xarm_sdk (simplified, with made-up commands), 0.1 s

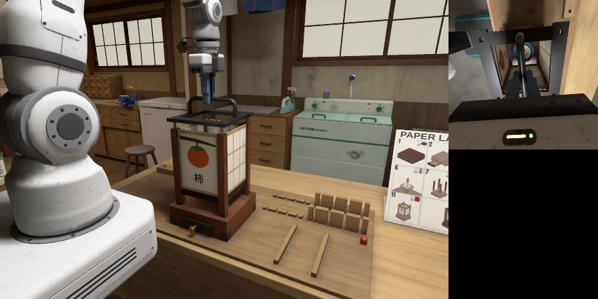R 486 -18 385, 0 0 -100, 100 2 0, 12. Base. Camera -166 -444 482, 83 48 -30, 50 -87 -2
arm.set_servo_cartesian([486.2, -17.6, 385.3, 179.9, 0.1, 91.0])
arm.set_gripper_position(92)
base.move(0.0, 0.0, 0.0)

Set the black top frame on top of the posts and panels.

arm.set_servo_cartesian([486.4, -17.6, 380.1, 179.9, 0.1, 91.0])
arm.set_gripper_position(2)
